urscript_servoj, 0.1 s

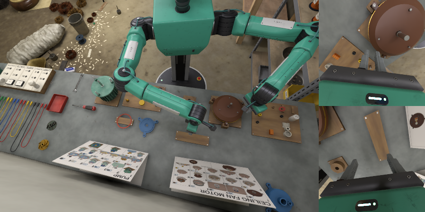R joints 101 8 -103 76 -77 81 -2, 632 47 934, 0 0 -100, 93 -36 0, 80. L joints 107 64 -110 111 -85 83 -22, 534 360 921, 0 0 -100, -92 -40 0, 17. Torso joints 562. Base. Camera 864 -38 1810, -38 -11 -92, -2 99 -12
servoj([1.7634, 0.1348, -1.7974, 1.3334, -1.3395, 1.4185, -0.0418]) # right
rq_move(69) # right
servoj([1.8673, 1.1256, -1.9114, 1.9325, -1.4835, 1.4545, -0.3822]) # left
rq_move(216) # left
set_torso([0.562])
set_base([0.000, 0.000, 0.0000])

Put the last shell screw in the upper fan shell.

servoj([1.8623, 1.2488, -1.9454, 1.9749, -1.5287, 1.4391, -0.5880]) # left
set_base([0.000, 0.000, 0.0001])
